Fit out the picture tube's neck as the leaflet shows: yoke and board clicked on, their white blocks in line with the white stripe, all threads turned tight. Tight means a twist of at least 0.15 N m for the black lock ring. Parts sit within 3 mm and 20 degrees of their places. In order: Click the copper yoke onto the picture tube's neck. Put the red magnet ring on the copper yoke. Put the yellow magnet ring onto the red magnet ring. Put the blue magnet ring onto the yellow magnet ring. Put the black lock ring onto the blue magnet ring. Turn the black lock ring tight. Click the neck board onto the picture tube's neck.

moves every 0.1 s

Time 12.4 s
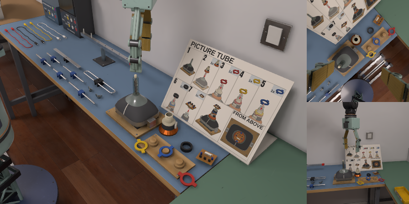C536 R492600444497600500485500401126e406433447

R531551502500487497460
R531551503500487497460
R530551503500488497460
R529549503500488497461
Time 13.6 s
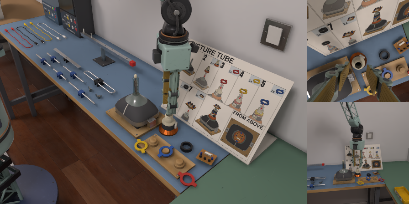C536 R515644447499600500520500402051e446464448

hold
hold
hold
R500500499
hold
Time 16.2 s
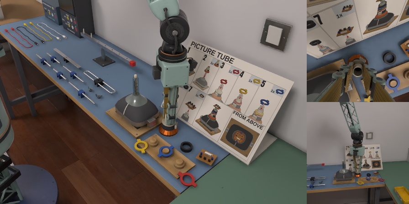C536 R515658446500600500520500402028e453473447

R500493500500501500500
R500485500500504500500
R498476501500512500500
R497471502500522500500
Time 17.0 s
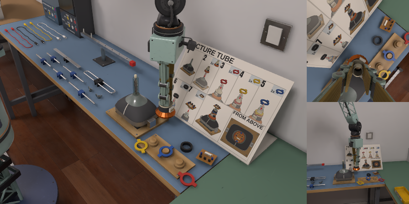C536 R511637449501600499462500407028e439457449

R484463510501536501500
R483462510501536501500
R483462510500536501500
R484462510500536501500
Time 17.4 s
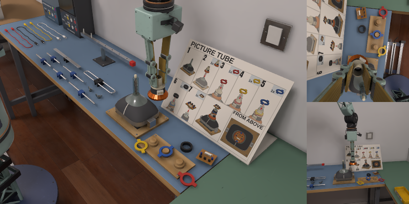C536 R503620453501600500419501442028e426446451

R484463510501536502500
R483465510501536502500
R480469512501536501500
R477476514500535501500
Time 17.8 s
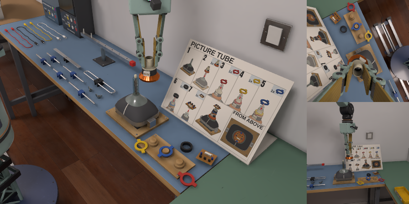C536 R495605458501600500400501494028e412436453

R475486515500533501500
R475496516501529501500
R481503512501521501500
R490505506501513501500
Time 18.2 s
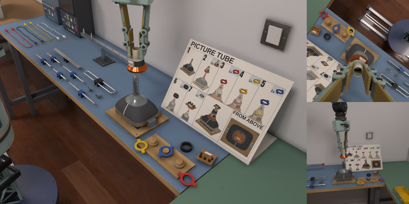C536 R485602464502600500407502536028e403431456

R496504502501506502500
hold
hold
hold
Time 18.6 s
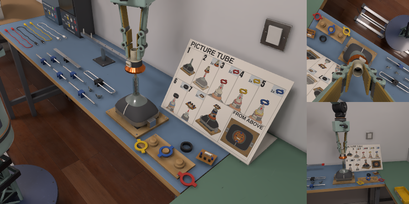C536 R484603464500600500409499541028e404432456

R500507500500501500500
R500514500500502500500
R501519500
R500520500500501499500
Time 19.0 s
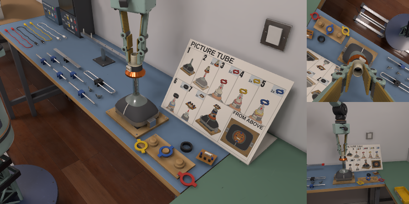C536 R484608464499600500409499542028e408434457

R500523500
R500524500
R500525500
R500528500
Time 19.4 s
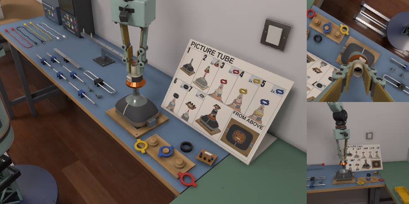C536 R484619464500600500410500543028e415439457

R500529500
R500528500
R500523500
R500517500500500500500
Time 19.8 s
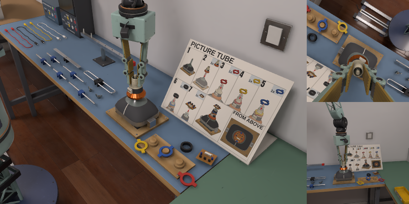C536 R484631465500600500410500543028e424445459

R500514500
R500513500
R500511500
R500514499
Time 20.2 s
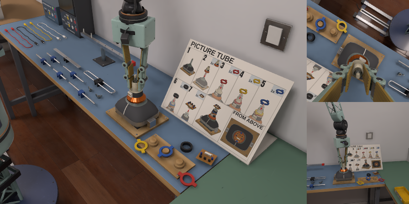C536 R484635465500600500410500543028e427447459

R500514499
hold
hold
R500509499
R500505499
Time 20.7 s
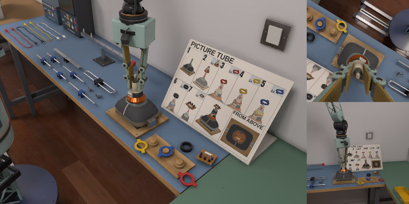C536 R484635465500600500410500543028e427447459

R500501499
R500499499
R500498499
hold
hold
R500498499500500500524
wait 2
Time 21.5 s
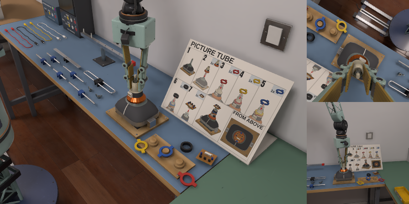C536 R484635464500600500410500543033e427447459

hold
R500500500
hold
hold
hold
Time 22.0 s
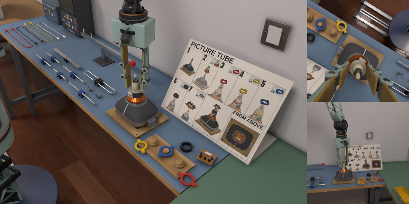C536 R484635464500600500410500543052e427447459

R500490500500499500500
R500477500500497500500
R500460499501493501500
R502451497501488502508
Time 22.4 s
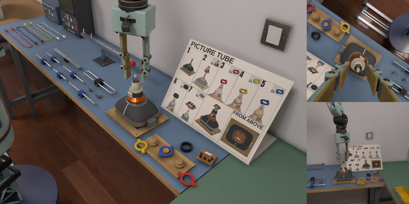C536 R485622464500600501407499536052e420442458

R505454490501486502500
R510466482502487501500
R517489470502487502500
R522507460502487502500
